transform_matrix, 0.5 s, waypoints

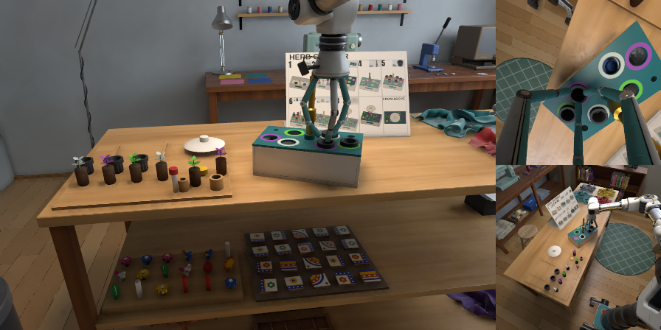R 489 -579 119, 0 0 -100, 99 -11 0, 26, tips 0 -23 196, 16 9 195, -16 9 195. Base. Camera -301 -303 408, 91 -9 -41, -11 -99 -2
matrix: 0.105 0.994 0.001 0.489 0.994 -0.105 -0.003 -0.579 -0.003 0.002 -1.000 0.119; gripper: 0.026; thumb: 0.000 -0.023 0.196; index: 0.016 0.009 0.195; middle: -0.016 0.009 0.195
base: 0.000 0.000 0.000

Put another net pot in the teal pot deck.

matrix: -0.247 0.969 0.002 0.451 0.969 0.247 0.002 -0.452 0.002 0.003 -1.000 0.133; gripper: 0.056; thumb: 0.000 -0.035 0.200; index: 0.029 0.017 0.199; middle: -0.030 0.017 0.199
